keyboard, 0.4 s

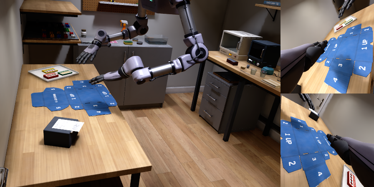R -277 540 1623, -7 98 -16, -43 -17 -89, 29, tips 55 104 75, 30 143 97, 5 153 102, -20 145 97, -44 120 88. L -110 541 1236, -17 98 6, 93 18 -33, 29, tips 55 -104 74, 30 -143 97, 5 -153 102, -20 -145 97, -44 -120 88. Base. Camera 1485, 4 40 92, 99 -11 0

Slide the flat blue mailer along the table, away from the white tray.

R> f35 L> f35
